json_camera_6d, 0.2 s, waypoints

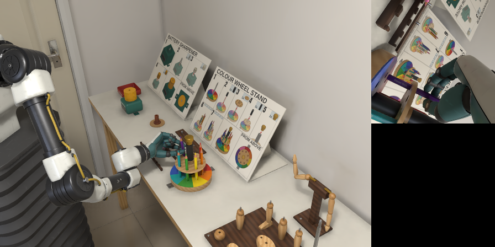R -15 95 1384, 99 9 4, 2 -57 82, 8, tips 15 35 124, 24 58 126, 7 58 125, -10 41 63, -21 40 57. Base. Camera 1746, -5 -83 -55
{"arm": {"position": [-0.015, 0.095, 1.384], "rotation": [-0.099, 0.816, 0.570, 0.022, -0.571, 0.821], "gripper": 0.008, "thumb": [0.015, 0.035, 0.124], "index": [0.024, 0.058, 0.126], "middle": [0.007, 0.058, 0.125], "ring": [-0.010, 0.041, 0.063], "little": [-0.021, 0.040, 0.057]}, "base": [0.000, 0.000, 0.000]}

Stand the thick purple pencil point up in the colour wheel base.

{"arm": {"position": [-0.029, 0.092, 1.381], "rotation": [-0.100, 0.816, 0.569, 0.022, -0.570, 0.821], "gripper": 0.014, "thumb": [0.015, 0.032, 0.124], "index": [0.024, 0.062, 0.126], "middle": [0.007, 0.061, 0.125], "ring": [-0.010, 0.041, 0.063], "little": [-0.021, 0.039, 0.058]}, "base": [0.000, 0.001, -0.001]}
